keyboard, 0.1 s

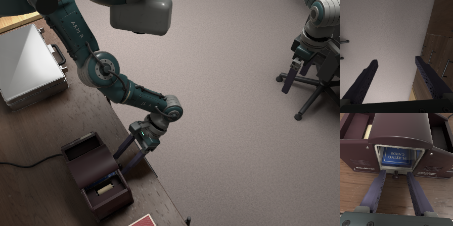R -134 905 413, -62 68 -39, -53 0 85, 44. L 354 732 587, 0 100 -4, -70 -3 -71, 80. Camera 1797, 1 84 54, 100 -1 0

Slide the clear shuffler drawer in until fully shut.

R> d12 r11 w7 z36
